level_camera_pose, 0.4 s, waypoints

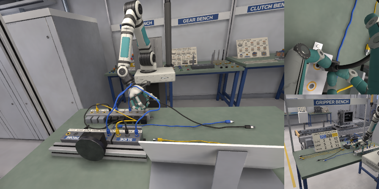R -22 391 675, 45 82 -36, -63 0 -78, 13, tips 0 -15 132, 89 -29 145, 8 11 133, -8 12 132, -88 -29 145. Base. Camera 473, -4 41 91, 99 11 0
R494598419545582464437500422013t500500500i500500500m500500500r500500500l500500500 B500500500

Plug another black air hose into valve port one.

R494599419544582463437499422000t500509493m496493494r504492494
